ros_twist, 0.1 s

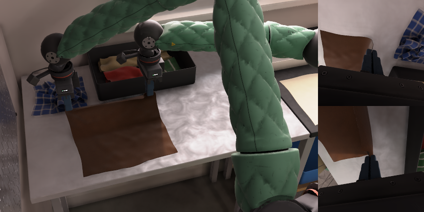R 656 460 123, 1 1 -100, 97 24 1, 2. L 602 714 126, 2 1 -100, 98 17 2, 1. Camera -356 519 943, 75 -7 -66, -9 -100 0

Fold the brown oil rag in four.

right_twist: {linear: {x: -0.063, y: -0.018, z: -0.017}, angular: {x: 0.00, y: -0.07, z: 0.20}}
right_gripper: {position: 0.000}
left_twist: {linear: {x: -0.102, y: -0.028, z: -0.016}, angular: {x: 0.01, y: -0.14, z: -0.32}}
left_gripper: {position: 0.000}
